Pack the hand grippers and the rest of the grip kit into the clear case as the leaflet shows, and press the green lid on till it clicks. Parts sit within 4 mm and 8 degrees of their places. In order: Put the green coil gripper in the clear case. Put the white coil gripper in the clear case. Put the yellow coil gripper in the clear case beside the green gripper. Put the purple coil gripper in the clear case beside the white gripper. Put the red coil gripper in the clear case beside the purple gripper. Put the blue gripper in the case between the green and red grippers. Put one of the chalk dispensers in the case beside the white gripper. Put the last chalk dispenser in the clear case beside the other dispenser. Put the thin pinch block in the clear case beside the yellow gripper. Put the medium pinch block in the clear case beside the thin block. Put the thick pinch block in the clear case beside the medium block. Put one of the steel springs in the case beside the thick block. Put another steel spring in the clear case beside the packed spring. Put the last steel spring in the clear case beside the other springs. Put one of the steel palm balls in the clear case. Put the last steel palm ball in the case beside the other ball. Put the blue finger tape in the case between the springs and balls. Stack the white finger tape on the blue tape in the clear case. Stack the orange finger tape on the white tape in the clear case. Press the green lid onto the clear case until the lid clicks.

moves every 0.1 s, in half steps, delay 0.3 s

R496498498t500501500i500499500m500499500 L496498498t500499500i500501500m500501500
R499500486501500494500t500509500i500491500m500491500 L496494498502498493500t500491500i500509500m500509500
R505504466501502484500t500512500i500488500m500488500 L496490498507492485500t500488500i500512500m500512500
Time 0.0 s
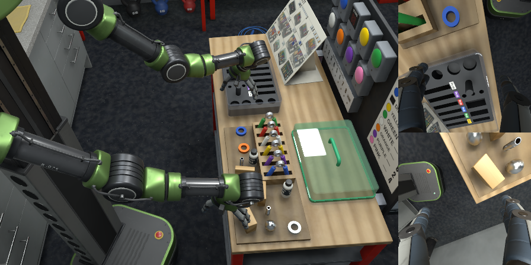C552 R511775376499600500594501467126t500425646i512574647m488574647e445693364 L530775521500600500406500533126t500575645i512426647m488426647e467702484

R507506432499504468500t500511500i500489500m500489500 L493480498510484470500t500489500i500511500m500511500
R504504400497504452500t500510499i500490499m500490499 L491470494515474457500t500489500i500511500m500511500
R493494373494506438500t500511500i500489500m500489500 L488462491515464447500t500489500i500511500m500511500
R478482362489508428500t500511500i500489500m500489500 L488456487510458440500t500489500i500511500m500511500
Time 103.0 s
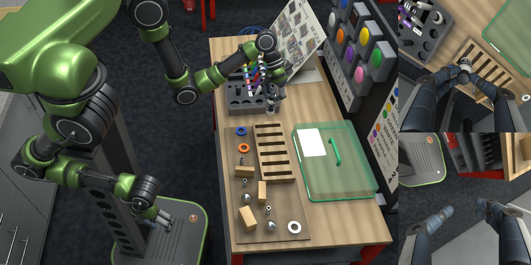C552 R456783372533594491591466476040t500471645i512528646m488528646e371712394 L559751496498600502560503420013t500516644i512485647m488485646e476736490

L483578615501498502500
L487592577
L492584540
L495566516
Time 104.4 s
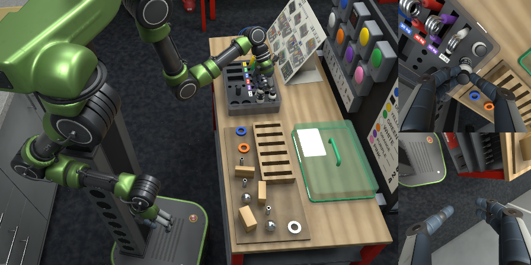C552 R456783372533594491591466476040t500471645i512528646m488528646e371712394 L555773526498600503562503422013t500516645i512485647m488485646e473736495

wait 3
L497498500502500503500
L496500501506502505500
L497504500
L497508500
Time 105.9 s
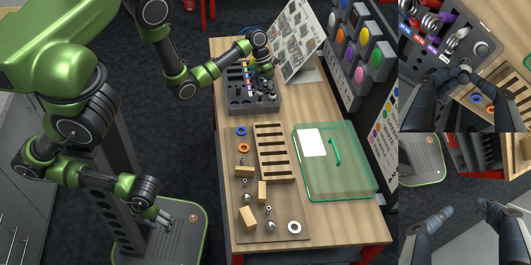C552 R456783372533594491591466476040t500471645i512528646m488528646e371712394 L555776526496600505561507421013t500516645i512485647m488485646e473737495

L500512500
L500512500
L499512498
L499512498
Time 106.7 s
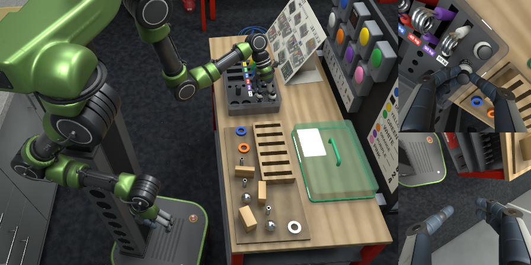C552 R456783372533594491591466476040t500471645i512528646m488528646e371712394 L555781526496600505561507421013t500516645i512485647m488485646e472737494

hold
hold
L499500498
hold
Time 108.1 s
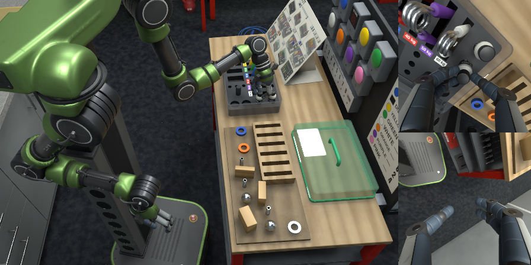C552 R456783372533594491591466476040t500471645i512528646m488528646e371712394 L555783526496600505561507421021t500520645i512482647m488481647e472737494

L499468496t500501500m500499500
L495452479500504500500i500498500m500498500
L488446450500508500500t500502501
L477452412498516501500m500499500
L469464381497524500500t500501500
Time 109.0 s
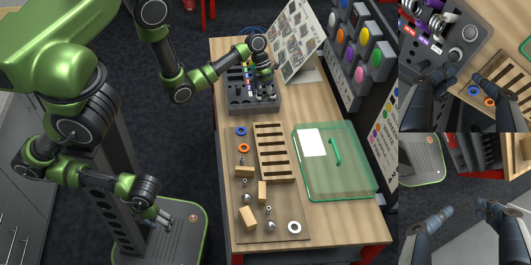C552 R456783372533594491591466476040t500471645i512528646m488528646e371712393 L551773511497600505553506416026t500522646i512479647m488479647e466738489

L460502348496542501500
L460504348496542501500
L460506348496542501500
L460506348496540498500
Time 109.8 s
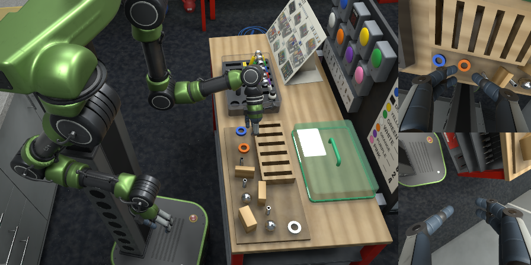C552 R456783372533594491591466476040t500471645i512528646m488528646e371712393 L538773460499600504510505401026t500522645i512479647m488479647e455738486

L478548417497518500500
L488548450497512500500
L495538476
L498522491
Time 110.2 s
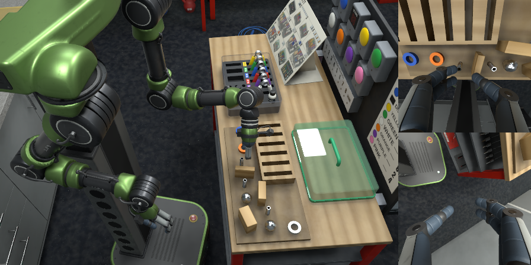C552 R456783371533594491591466476040t500471645i512528646m488528646e371712393 L533778438500600504492504400026t500522645i512479647m488479647e456738485

hold
hold
hold
hold
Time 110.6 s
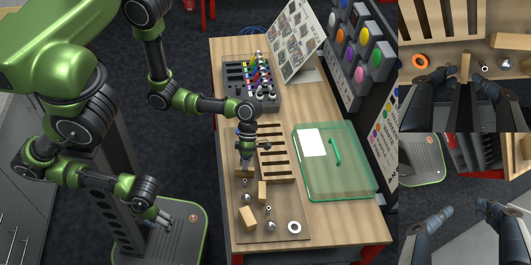C552 R456783372533594491591466476040t500471645i512528646m488528646e371712394 L532784433500600503488503401026t500522645i512479647m488479647e456738485

hold
hold
L501500502
hold
hold
L498500501
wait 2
L498516501
L498532501
L498542501
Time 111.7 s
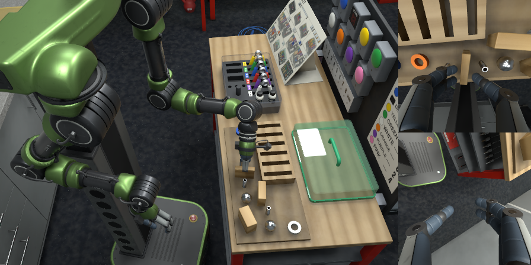C552 R456783372533594491591466476040t500471645i512528646m488528646e371712394 L532784434500600503488503401026t500522645i512479647m488479647e456738485

L500540500t500496500i500505499m500505500
L500528500i500506499
Lt500496500i500506500m500506500
Lt500495500i500505500m500506500
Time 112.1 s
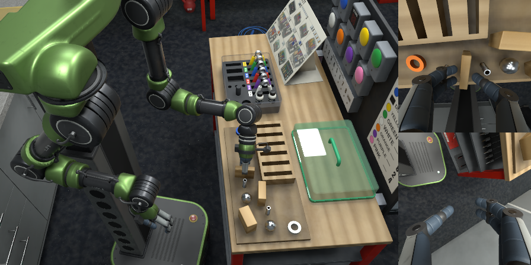C552 R456783372533594491591466476040t500471645i512528646m488528646e371712394 L532790434500600503488503401025t500521645i512479647m488480647e456738486

Li500505500m500506500
Lt500501500i500503500m500501500
Lt500496498i500504498m500504498
Lt500490496i500507497m500507496
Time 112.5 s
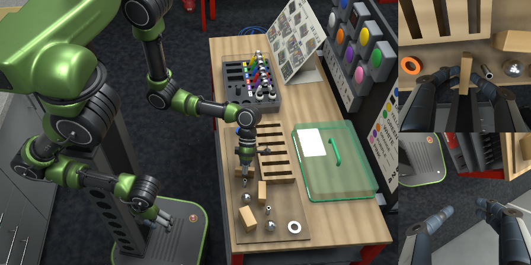C552 R456783372533594491591466476040t500471645i512528646m488528646e371712394 L532791434500600503488503401015t500517646i512485647m488485647e456738486

L498496501t500486494i500509496m500510496
L500478500t500487495
L502454503500502497500
L512422516504510485500
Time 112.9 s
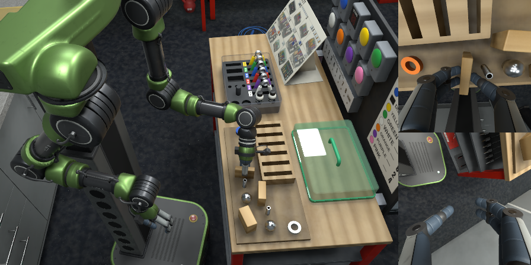C552 R456783372533594491591466476040t500471645i512528646m488528646e371712394 L532792434500600503488503401013t500517645i512486646m488486646e456738486

L522398536507518470500m500510496
L534396567514528455500
L543406595518534447500
L547426617524540442500
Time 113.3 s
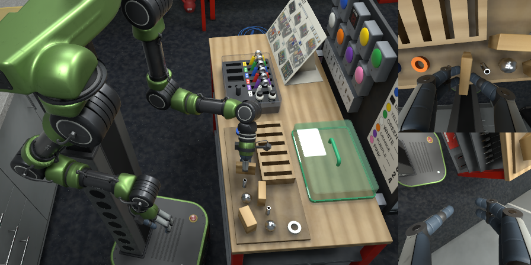C552 R456783371533594491591466476040t500471645i512528646m488528646e371712394 L534781436508600504484505401013t500516645i512486646m488486646e455738486

L543442630529544441500
L538458636536548441500
L534470637540550443500
L528478636545552450500
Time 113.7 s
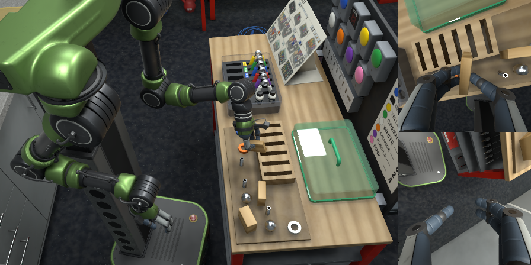C552 R456783372533594491591466476040t500471645i512528646m488528646e371712394 L542767454540591510467524409013t500516645i512486646m488486646e447738488

L524484634548554454500
L519488633552554459500
L516490633555556464500
L512492630557556470500
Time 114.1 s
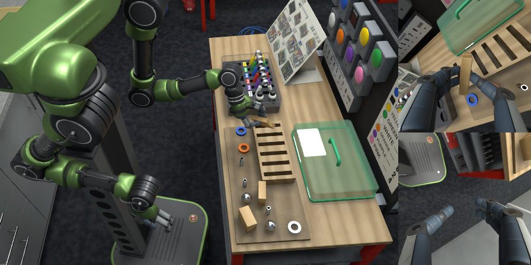C552 R456783372533594491591466476040t500471645i512528646m488528646e371712394 L548762476569571512455555430013t500516645i512486646m488486646e435736486

L511494629559558476500
L508496628561558482500
L505498628563558488500
L502498630565556497500
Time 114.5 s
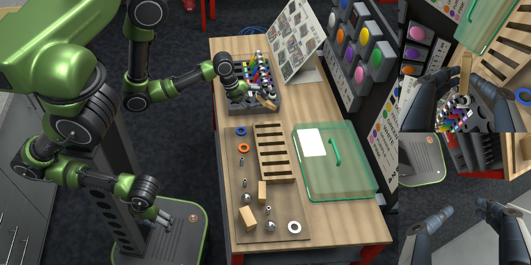C552 R456783372533594491591466476040t500471645i512528646m488528646e371712394 L551759498584553505451581467013t500516645i512486646m488486646e432735478

L499498630564556502500
L497498631563556511500
L495498631560558518500
L491498633558556524500
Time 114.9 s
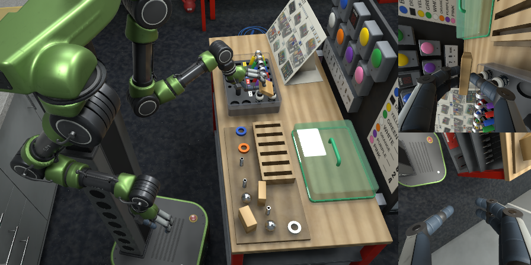C552 R456783372533594491591466476040t500471645i512528646m488528646e371712394 L552758519587549494452587515013t500516645i512486646m488486646e441737475

L489500633557556530500
L484500633553556535500
L480502634552554541500
L475504635549554546500
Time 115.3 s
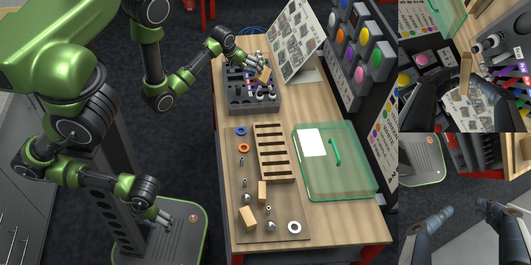C552 R456783372533594491591466476040t500471645i512528646m488528646e371712394 L550759541577562485456569557013t500516645i512486646m488486646e455738484

L468506635547552550500
L459512637542550554500
L451520636537548557500
L439538627531546559500
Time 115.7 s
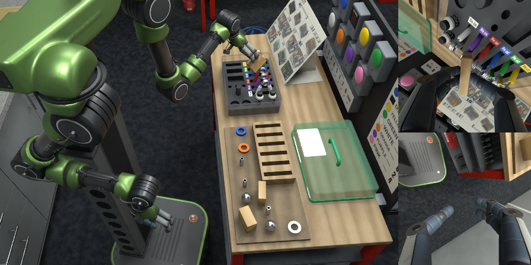C552 R456783372533594491591466476040t500471645i512528646m488528646e371712394 L546760563554583484466538586013t500516645i512486646m488486646e467737497

L433554611527542560500
L438572581521534552500
L450580550516526543500
L468574524510516527500
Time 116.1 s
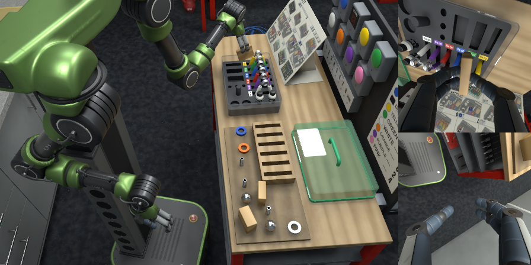C552 R456783372533594491591466476040t500471645i512528646m488528646e371712394 L536766585520598491483512598013t500516645i512486646m488486646e475734508

L483558507
L493534500504504505500
hold
L499504498
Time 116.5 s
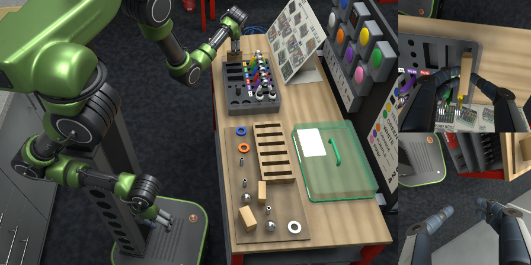C552 R456783372533594491591466476040t500471645i512528646m488528646e371712394 L529778592500600496493504600013t500516645i512486646m488486646e476733510

hold
hold
hold
hold
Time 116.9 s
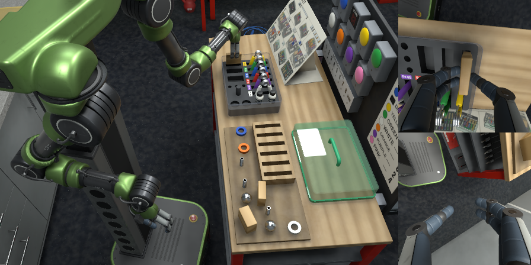C552 R456783372533594491591466476040t500471645i512528646m488528646e371712394 L528780592500600497494503600013t500516645i512486646m488486646e476733509

Lt500489496i500510496
L499496496
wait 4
L496500498499500498500
L496502498497500500500
L496504498
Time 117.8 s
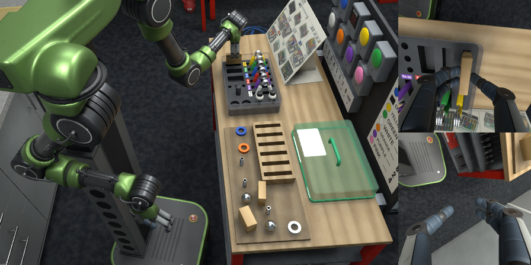C552 R456783372533594491591466476040t500471645i512528646m488528646e371712394 L529780592500600497494503600013t500516645i512486646m488486646e476733509

L498508497
L499510498
L499512498
L499512498
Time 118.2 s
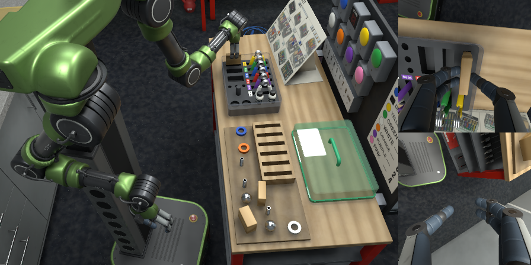C552 R456783372533594491591466476040t500471645i512528646m488528646e371712394 L528781592500600496494504600013t500516645i512486646m488486646e476733509

L499512498
L498512497
L499512498
L499508498
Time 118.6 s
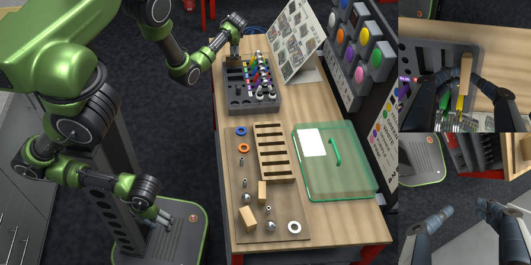C552 R456783372533594491591466476040t500471645i512528646m488528646e371712394 L528784592500600496494504600013t500516645i512486646m488486646e475733509

hold
hold
hold
Lt500494498i500505498m500505498
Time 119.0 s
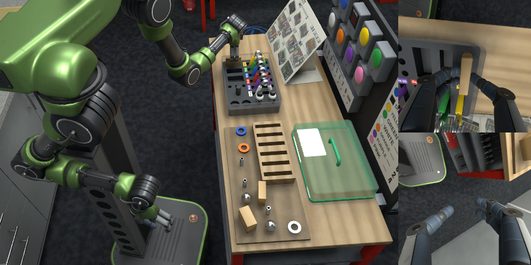C552 R456783372533594491591466476040t500471645i512528646m488528646e371712394 L528786592500600496494504600013t500516645i512486646m488486646e475733509

Lt500500501i500501500m500501500
Lt500502500i500498500m500498500
Lt500502500i500498500m500498500
Lt500501499
hold
L499490496i500498500m500498500
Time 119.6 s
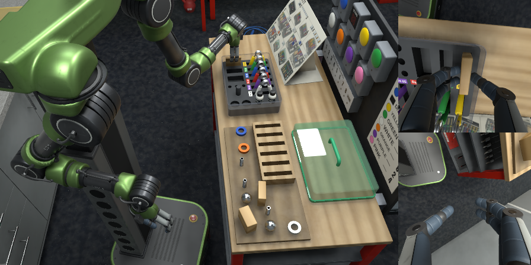C552 R456783372533594491591466476040t500471645i512528646m488528646e371712394 L528786592500600496494504600017t500518645i512484647m488484647e475733509

L499474496t500500501i500498500m500498500
L501466477500502500500t500508501i500490500m500490500
L505466449500506497500i500491500m500491500
L508476410500512497500t500507500
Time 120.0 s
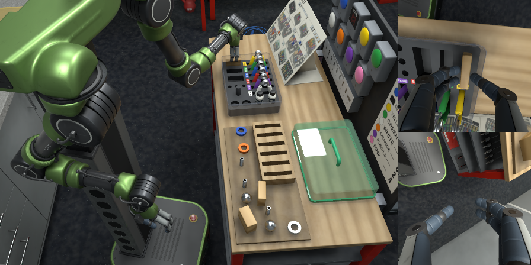C552 R456783372533594491591466476040t500471645i512528646m488528646e371712394 L528784592500600496494504600019t500519645i512483647m488483647e475734509

L512482374500522497500
L512488352500530497500
L514494341500536497500
L513496339499540496500
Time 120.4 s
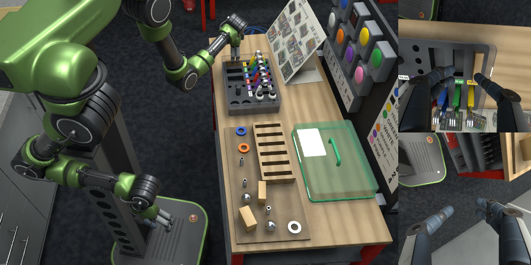C552 R456783372533594491591466476040t500471645i512528646m488528646e371712394 L529780580501600497500503600035t500527645i512474647m488474647e471736501

L513498339499542496500
L513498339499544496500
L514500338499548496500
L514500338501550494500
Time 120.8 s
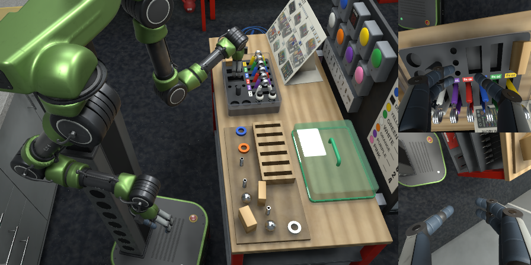C552 R456783372533594491591466476040t500471645i512528646m488528646e371712393 L532779553502600497522502597036t500527645i512474647m488474647e459738487

L514500338501552494500
L514500338501552494500
L516500339501552494500
L516502339501554494500
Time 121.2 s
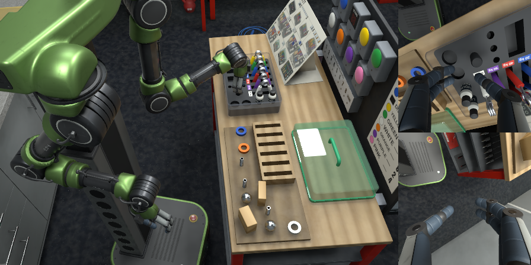C552 R456783372533594491591466476040t500471645i512528646m488528646e371712393 L534779526504600498548500587036t500527645i512474647m488474647e445738481

L516502339502554496500
L516502339502554496500
L517502338502554496500
L516502337501552494500
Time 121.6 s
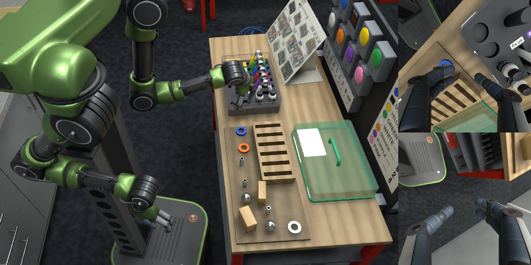C552 R456783372533594491591466476040t500471645i512528646m488528646e371712393 L537779499505600499573497569036t500527645i512474647m488474647e436736485

L516502337499552496500
L516502337500550497500
L516504337502550496500
L518502335502548496500
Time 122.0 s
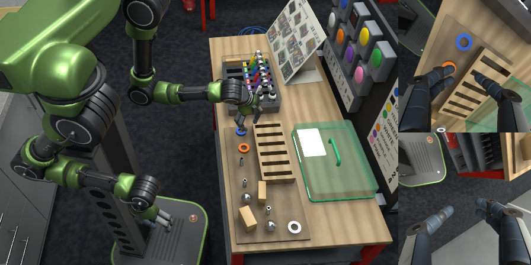C552 R456783372533594491591466476040t500471645i512528646m488528646e371712394 L539779472508600499590494544036t500527645i512474647m488474647e438736491

L516504337502546496500
L516504337502542499500
L516506337502538499500
L516508347502534499500
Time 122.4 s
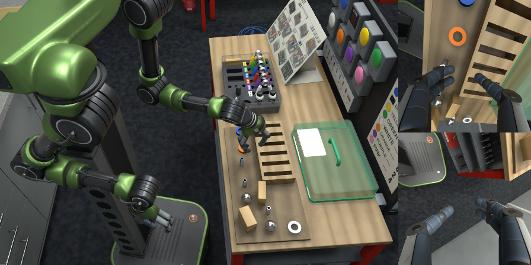C552 R456783372533594491591466476040t500471645i512528646m488528646e371712393 L542779445509600499598491517036t500527645i512474647m488474647e449738490

L514512361502528499500
L511516390502522499500
L509522424
L504520458
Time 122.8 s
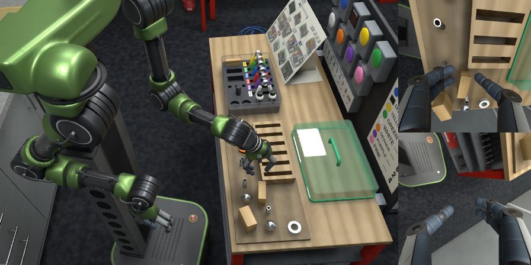C552 R456783371533594491591466476040t500471645i512528646m488528646e371712393 L544781419510600499599490497036t500527645i512474647m488474647e461738481

L501514482
hold
hold
hold
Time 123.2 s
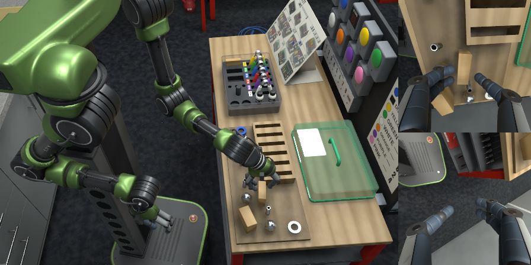C552 R456783371533594491591466476040t500471645i512528646m488528646e371712394 L545784409510599499599490491036t500527645i512474647m488474647e465738475

hold
hold
hold
L500500503
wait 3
L501516504
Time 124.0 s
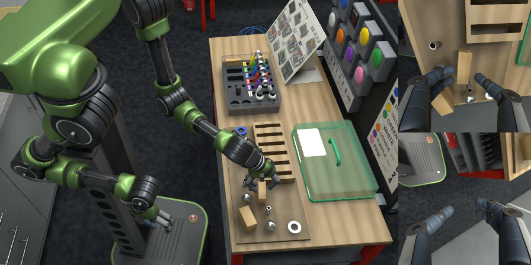C552 R456783371533594491591466476040t500471645i512528646m488528646e371712394 L546785409510599499599490491036t500527645i512474647m488474647e465738476

L501532504499498498500
L501542504
L500540503t500496500i500504500m500504500
L500526503t500495500i500505500m500505500
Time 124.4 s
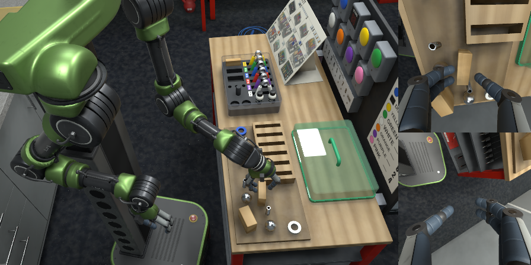C552 R456783371533594491591466476040t500471645i512528646m488528646e371712394 L546787410510599499599490491036t500527645i512474647m488474647e465738476

Li500505500m500505500
Lt500495500i500505500m500505500
Lt500495500i500505500m500505500
L500500500t500499500i500501500m500501500
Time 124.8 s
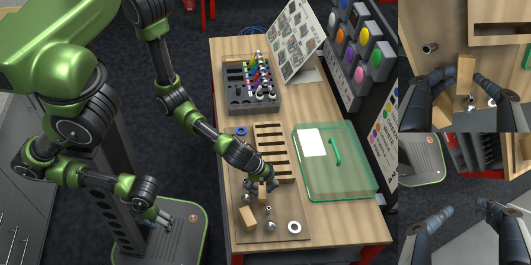C552 R456783371533594491591466476040t500471645i512528646m488528646e371712394 L546792410511599499599489492028t500523645i512478647m488478647e465738476

Lt500495498i500504498m500504498
Lt500490496i500508497m500508497
L500496500t500487495i500510497m500510497
L500478500m500510497
L500454503i500510497m500511497
L497418510500496500500
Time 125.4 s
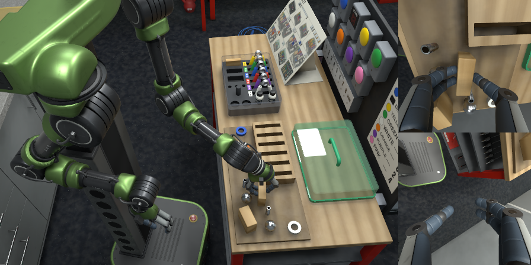C552 R456783371533594491591466476040t500471645i512528646m488528646e371712394 L546792410511599499599489492023t500520645i512480646m488479646e465738476

L497390522501490502500
L493382555501480502500
L490392587500474503500
L486416619500468503500
